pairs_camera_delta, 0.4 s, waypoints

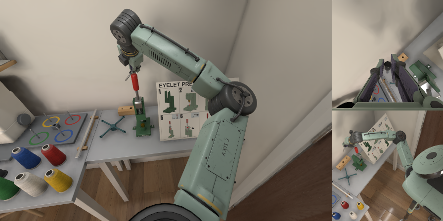R -152 -195 618, -16 17 97, 71 70 0, 17. Base. Camera 584, 0 -75 -66

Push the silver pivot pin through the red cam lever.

position x=+89 y=+32 z=-22 rotation rx=-2.9 ry=-11.7 rz=+16.9 grip=-6 | base forward=+0 left=+0 turn_left=+0.0
